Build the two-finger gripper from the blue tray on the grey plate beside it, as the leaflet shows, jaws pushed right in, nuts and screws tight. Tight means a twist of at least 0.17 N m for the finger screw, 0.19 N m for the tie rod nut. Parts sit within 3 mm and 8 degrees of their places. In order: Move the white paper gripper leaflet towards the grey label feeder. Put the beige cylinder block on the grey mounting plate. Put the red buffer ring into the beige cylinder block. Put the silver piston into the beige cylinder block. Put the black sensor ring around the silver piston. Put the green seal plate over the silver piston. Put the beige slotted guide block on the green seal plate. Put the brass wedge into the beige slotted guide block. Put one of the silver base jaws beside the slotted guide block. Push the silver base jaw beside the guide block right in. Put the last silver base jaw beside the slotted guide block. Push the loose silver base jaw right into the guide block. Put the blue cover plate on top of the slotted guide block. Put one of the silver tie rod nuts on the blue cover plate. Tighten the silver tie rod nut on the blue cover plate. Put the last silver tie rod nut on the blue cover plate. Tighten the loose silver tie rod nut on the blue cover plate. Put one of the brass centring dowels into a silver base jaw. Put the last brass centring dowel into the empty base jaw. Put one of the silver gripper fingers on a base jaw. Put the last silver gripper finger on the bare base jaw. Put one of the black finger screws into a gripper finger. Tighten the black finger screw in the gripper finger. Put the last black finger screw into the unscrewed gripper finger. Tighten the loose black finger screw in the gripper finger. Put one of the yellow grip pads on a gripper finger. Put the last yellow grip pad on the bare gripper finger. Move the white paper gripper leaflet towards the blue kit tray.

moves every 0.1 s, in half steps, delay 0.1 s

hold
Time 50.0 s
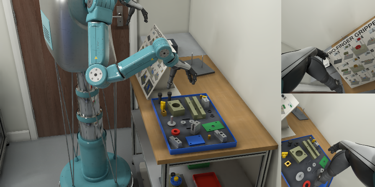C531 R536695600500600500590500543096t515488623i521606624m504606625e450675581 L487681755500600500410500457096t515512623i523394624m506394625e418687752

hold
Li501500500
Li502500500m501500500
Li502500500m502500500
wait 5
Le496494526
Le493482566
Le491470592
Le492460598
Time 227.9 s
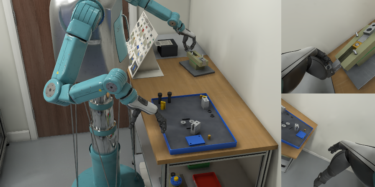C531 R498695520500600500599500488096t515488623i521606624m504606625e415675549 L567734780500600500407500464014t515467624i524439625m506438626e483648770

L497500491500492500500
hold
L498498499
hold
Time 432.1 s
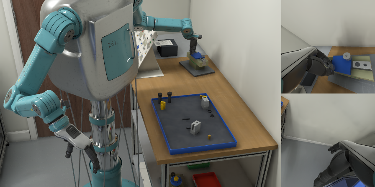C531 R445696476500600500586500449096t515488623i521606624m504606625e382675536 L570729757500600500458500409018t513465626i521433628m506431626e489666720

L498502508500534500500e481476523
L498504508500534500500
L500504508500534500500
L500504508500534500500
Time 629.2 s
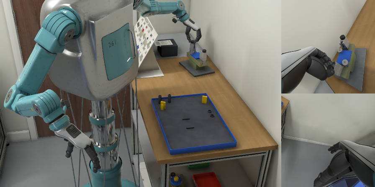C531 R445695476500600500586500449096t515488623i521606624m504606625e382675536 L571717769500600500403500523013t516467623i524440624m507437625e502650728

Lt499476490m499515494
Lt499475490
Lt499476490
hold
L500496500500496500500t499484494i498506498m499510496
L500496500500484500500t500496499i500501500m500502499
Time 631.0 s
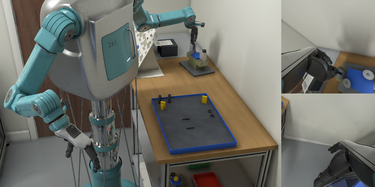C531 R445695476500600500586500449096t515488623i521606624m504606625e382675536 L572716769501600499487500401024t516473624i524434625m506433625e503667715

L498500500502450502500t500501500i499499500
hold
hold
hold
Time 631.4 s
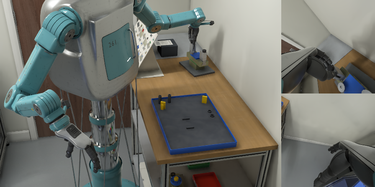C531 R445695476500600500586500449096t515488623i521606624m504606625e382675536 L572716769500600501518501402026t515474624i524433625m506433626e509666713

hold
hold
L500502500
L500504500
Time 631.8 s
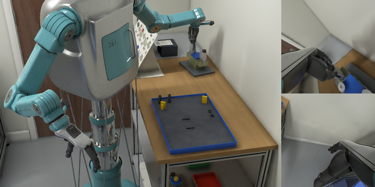C531 R445695476500600500586500449096t515488623i521606624m504606625e382675536 L572716769500600501518501402026t515474624i523433625m506433626e509666713

hold
hold
hold
L498500500498502500500t500495500i500505500m500505500
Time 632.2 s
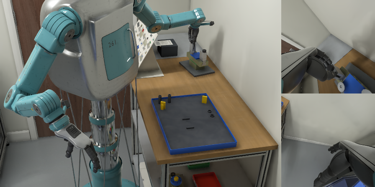C531 R445695476500600500586500449096t515488623i521606624m504606625e382675536 L572717769500600501518501402026t515474624i523433625m506433626e509666713

L498498500498508500500
L500498500500518500500t500495500i500505500m500503500
L500500498500530500500t500497499i500502499m500502499
L500500498500558500500t501485495i499507497m499508496
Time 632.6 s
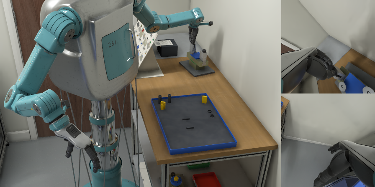C531 R445695476500600500586500449096t515488623i521606624m504606625e382675536 L571717769500600500506500400018t516470624i524437626m506436626e505667714

L500500500500584500500t502474489i498513495m499513493
L498500502500596500500t503471487i498515494m499515493
L498498502498598500500t503469486i498516494m500516493
L498498502498600500500t502469485i497517494e445460544
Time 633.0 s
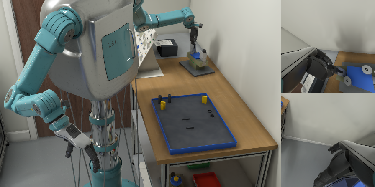C531 R445695476500600500586500449096t515488623i521606624m504606625e382675536 L571717769499600500444499417013t517466623i524438625m506438625e491666720

L500498502498600498500i497516494
L500498502498592498500t500472487i497515494m499514493
L500498502498586498500t499475489i497514495m499513494
L502498502500584500500t498478491i497513496m499512495
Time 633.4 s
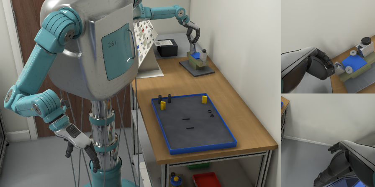C531 R445695476500600500586500449096t515488623i521606624m504606625e382675536 L571717769499600500407499464013t519466623i524438625m506438625e486658726

L502498502500584500500t497480492i498512496m500510496
L502498500498574500500t494481493m501508497
L500498498498544498500t491482493i499512496m501506497
Lt488483494m501504498
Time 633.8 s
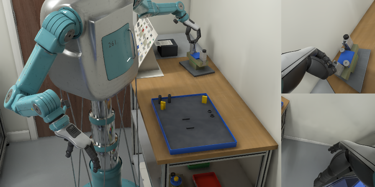C531 R445695476500600500586500449096t515488623i521606624m504606625e382675536 L571717770500600499401500517012t525466623i523436625m505441624e498652728

Lt486483493m501503498
Lt486484494
Lt493486495i499511496m501503498
L498498498502494502500t495494498i500505498m500501499
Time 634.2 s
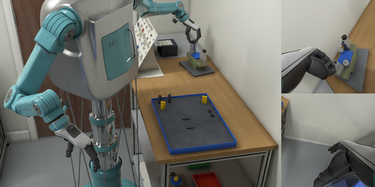C531 R445695476500600500586500449096t515488623i521606624m504606625e382675536 L571717770501600499402501519013t523466623i524436625m505441624e500652728

L498498498500482502500t501500500i499500500m499500500
L498500498500458502500t501501500i499499500m500499500
L498500498500434502500t501501500i500498500m500499500e436530494
L499500496500418500500t501501500i500498500m500498500e441546478
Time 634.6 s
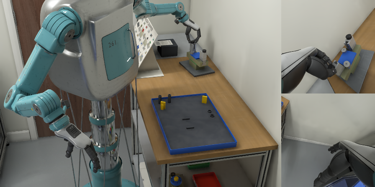C531 R445695476500600500586500449096t515488623i521606624m504606625e382675536 L571717769499600499401499490017t523469624i523434625m505439625e491655728

L500498498502414498500t500502500i500497500m500498500
L500498500502412498500i500499500m500498499e484542468
L500500500502406498500
L500500498500400500500t497502500i500501500m501497500
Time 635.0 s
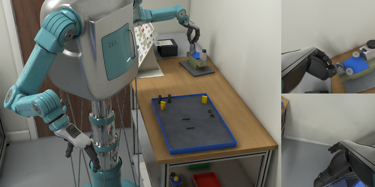C531 R445695476500600500586500449096t515488623i521606624m504606625e382675536 L571717769500600499421499439021t523470624i523432625m505437624e487662724

L502500498500396500500t495502500m501497501
L502500498502394500500t494502500
L500502498502394502500t495502501
L500500498500396502500
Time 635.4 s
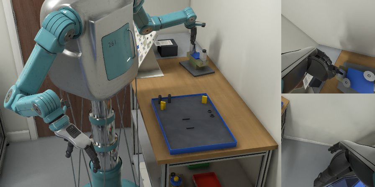C531 R445695476500600500586500449096t515488623i521606624m504606625e382675536 L571717769501600499494499400025t517473624i523433625m506434625e502669713

L500498498500400502500
L502500498500406502500m500499501
L500500498502432502500
L498498498502468502500
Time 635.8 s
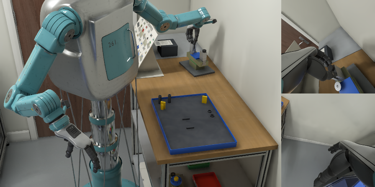C531 R445695476500600500586500449096t515488623i521606624m504606625e382675536 L571717769501600500555499416026t516474625i523433625m506433626e523661708

hold
hold
hold
Lt499495499i501503500m500504499
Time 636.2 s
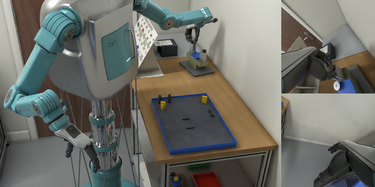C531 R445695476500600500586500449096t515488623i521606624m504606625e382675536 L571717768500600500558500418026t516474625i523433625m506432626e524660708

Lt499494499i501508500m500506499
Lt500495500i500505500
Lt500501500m500504500
Li499500500m500504501
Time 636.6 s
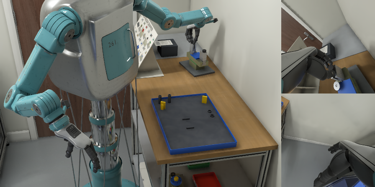C531 R445695476500600500586500449096t515488623i521606624m504606625e382675536 L571717769500600500558500418018t515471624i524437626m506439626e524660708

Lt500499499i500502499m500499500
Lt502483495i499509497m500505497
Lt503473490i498514495m500510494
L500500500500504500500t503473490i497514495m500511494
L500500502500520500500t503475491m499511495
L499500504500538500500i497515495
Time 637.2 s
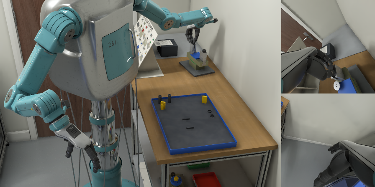C531 R445695476500600500586500449096t515488623i521606624m504606625e382675536 L571717768500600500555500417014t515468624i524438625m506440624e524660708

L499500504500548500500e440532517
L500500502498552500500t502472488i498517494m500511495
L500500502498554500500t501468486i498519493m500511495
L500502502500554500500t499465483i497521491m500512494
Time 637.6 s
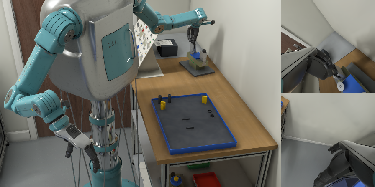C531 R445695476500600500586500449096t515488623i521606624m504606625e382675536 L571717769500600499519499402013t521468624i524437626m505443624e510668711

L502500502500554500500t497465483
L502500502500548500500t495466483i496522491
L502500502500530498500t494467484m501509495
hold
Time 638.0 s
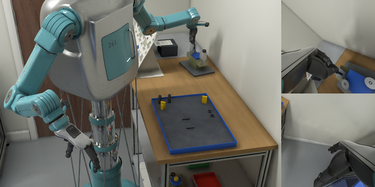C531 R445695476500600500586500449096t515488623i521606624m504606625e382675536 L571717769500600500488500401010t524466623i524436626m505445623e501669714

Lt491467484m501507496
hold
Lt492468485i497522491m500506496
L504500501500498500500t495485495i498511497m500503499
L504500501500492500500t501500500i499500500m499500500
L504500501500478500500t500501500i499499500m500499500
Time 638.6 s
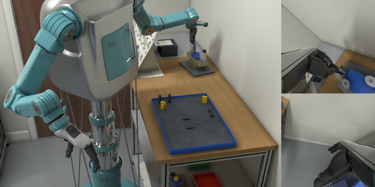C531 R445695476500600500586500449096t515488623i521606624m504606625e382675536 L571717769500600500489500401011t525467624i524436626m505445623e501669713

L502500500500462500500t500501500i500499500m500498500
L502502500500446500500t499501500i500498500m500497500
L502500500500436500500t500502500i500497500m500496500
L502500500500432500500t496504500i500496500m501491501
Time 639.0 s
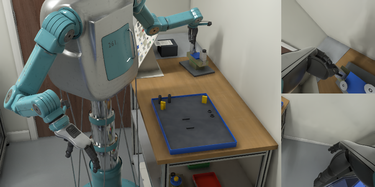C531 R445695476500600500586500449096t515488623i521606624m504606625e382675536 L571717769500600500519500402017t524470624i524433626m505443623e512667710

L502500500500430500500t492504500i500499500m501489502
L500500498500448500500i500501499m501490501
L498498498500476502500t495501500m501497501
hold
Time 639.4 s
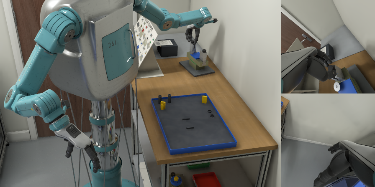C531 R445695476500600500586500449096t515488623i521606624m504606625e382675536 L571717769500600499557499418027t517474624i524432625m506431625e524660708

Lm500502500
L500500500500500500500
Lt499497500i500502500m500503500
Lt499492500i500508500m500508500
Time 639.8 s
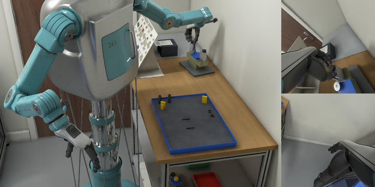C531 R445695476500600500586500449096t515488623i521606624m504606625e382675536 L571717769500600499558500418026t516473624i524433625m507433625e524660708

Lt500497500i500501500m500501500
Lt501485495i499506498m499506497
Lt503472489i498512496m499511495
Lt504466484i498517494m499515493
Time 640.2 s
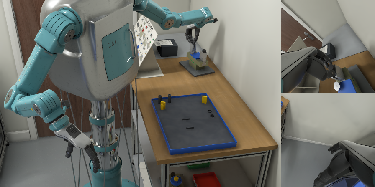C531 R445695476500600500586500449096t515488623i521606624m504606625e382675536 L571717769500600499558499418016t515468623i524436625m506438624e524660708

L500500502500504500500t504469485
L500500502502520498500t504468485i497519493m500514494
L500500502502538498500
L500500502500548500500
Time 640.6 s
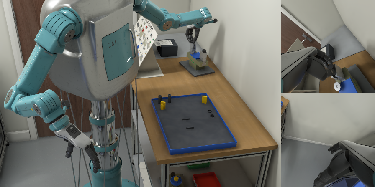C531 R445695476500600500586500449096t515488623i521606624m504606625e382675536 L571717769500600500546500411013t518466623i525436625m506440624e519664709

L500500502500552500500
L502500502500552498500e437522518
L502500502500552498500
L504500503500554500500t495467484i496520492m499509495
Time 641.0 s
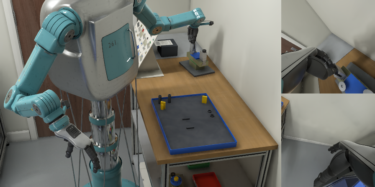C531 R445695476500600500586500449096t515488623i521606624m504606625e382675536 L570717769500600501512501401012t523467623i524436625m507444623e507669712

L504500503500550500500
L504500501500530500500
Lt492468485i499522492m500506497
L504500501498504498500
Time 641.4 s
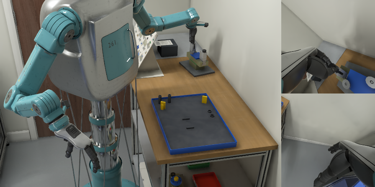C531 R445695476500600500586500449096t515488623i521606624m504606625e382675536 L570717769499600501490501401010t524465623i521435625m506445622e501670713

Lt490469485
Lt492470486m500505497
L504500501500496500500t495485495i500511497m500502499
L504500501500490500500t501500500i499500500m500499500
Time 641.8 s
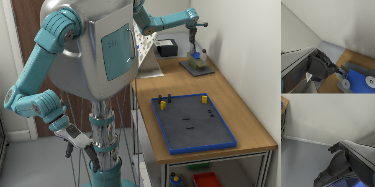C531 R445695476500600500586500449096t515488623i521606624m504606625e382675536 L570717769500600501491501400011t524466623i522434625m506445622e501670713

L506500501500478500500t500501500i499499500
L504500499500464500500t500501500i499498500m500498500
L504498499500458500500t499501499i500498500m500497500
L506494501500458500500t500502499i500497500m500497500
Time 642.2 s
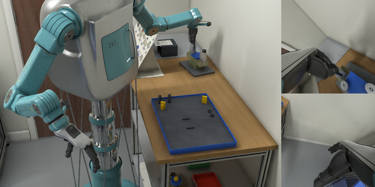C531 R445695476500600500586500449096t515488623i521606624m504606625e382675536 L570717769500600500513500401017t524469624i521432626m506443623e508669711

L506486501500462498500t500502499m500496500
L504480501500468498500t500502500i500500499
L502474492500482500500t500501500i500502500
L500468482500502502500t499502501i501503500m500498500
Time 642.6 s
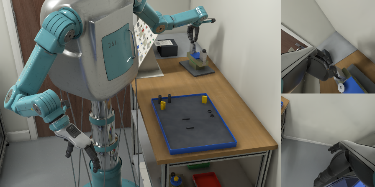C531 R445695476500600500586500449096t515488623i521606624m504606625e382675536 L571713769500600500534500406021t524471623i521431625m506439623e514666710

L498478457500528500500t495502501m500496501
L498496428500552500500t494502501i502501500m501496502
L493506409500566502500t494501501m501496502e412544491
L492510403500572502500e409534497
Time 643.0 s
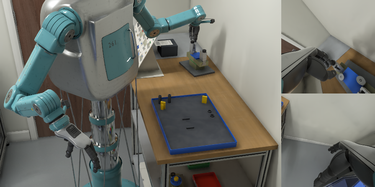C531 R445695476500600500586500449096t515488623i521606624m504606625e382675536 L571710756500600501503501400025t518473624i523433625m507434625e502673708

L493512401498574500500t498500500e411524497
L491514400498574500500e417514498
L487512402498574502500t499500500
L484512403498576502500
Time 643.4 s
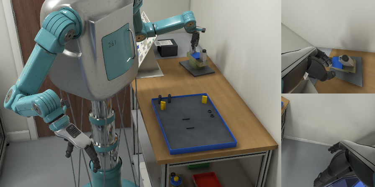C531 R445695476500600500586500449096t515488623i521606624m504606625e382675536 L569713737500600501458501409025t516473624i524433625m507433625e488677708

L484514403498576500500
L482514405498574500500
L478514406498574500500e444474526
L475514408498574500500e453466534
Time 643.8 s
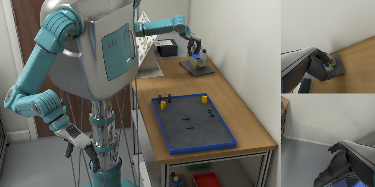C531 R445696476500600500586500449096t515488623i521606624m504606625e382675536 L565715715500600501413501450025t515473624i524433625m507433625e471674711

L471514407498574500500
L469514408498574502500
L467514410500576502500
L466514412498576500500
